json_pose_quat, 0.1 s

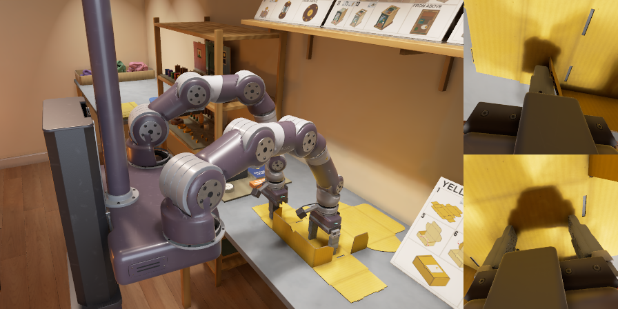R 541 -41 15, 1 0 -100, 4 -100 0, 84. L 475 151 27, 7 5 -100, 5 -100 -4, 0. Base. Camera -145 -802 756, 39 83 -40, 91 -42 2
{"right": {"position": [0.541, -0.041, 0.015], "rotation": [0.000, 1.000, 0.020, 0.003], "gripper": 0.084}, "left": {"position": [0.475, 0.151, 0.027], "rotation": [0.023, -0.999, -0.023, -0.035], "gripper": 0.000}, "base": [0.000, 0.000, 0.000]}

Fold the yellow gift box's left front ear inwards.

{"right": {"position": [0.541, -0.041, 0.004], "rotation": [0.003, 1.000, 0.019, 0.005], "gripper": 0.085}, "left": {"position": [0.498, 0.123, 0.029], "rotation": [0.002, -1.000, -0.023, 0.005]}}
